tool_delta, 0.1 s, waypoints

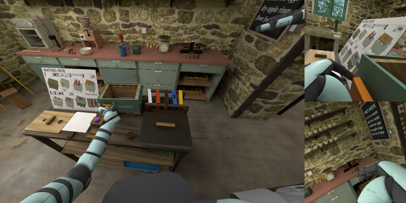R 269 43 296, -60 35 72, 76 -3 65, 81, tips 13 -10 103, 18 89 104, 3 90 105. L -329 554 506, -4 51 86, 100 9 -1, 38, tips 12 -5 105, 13 -74 106, 6 -38 53. Base. Head -6 45. Camera 1566, 0 71 71, 100 0 0

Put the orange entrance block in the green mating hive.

R500500500500500500500 L502498503500500500485t501478498i501521498m500500500 B500499500 E500498
